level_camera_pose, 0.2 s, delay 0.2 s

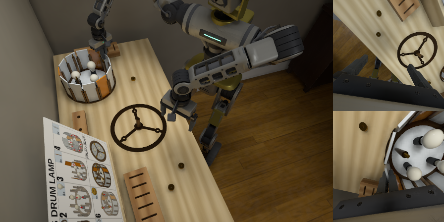R -302 848 957, 0 100 0, -65 0 -76, 5. L 66 722 475, 0 100 0, -84 0 55, 110. Base. Camera 969, 3 81 58, 100 -4 0
R425712489500600500435500424005 L516681369500600500416500555110 B500500500

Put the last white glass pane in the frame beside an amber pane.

R425712489501600499435500424020
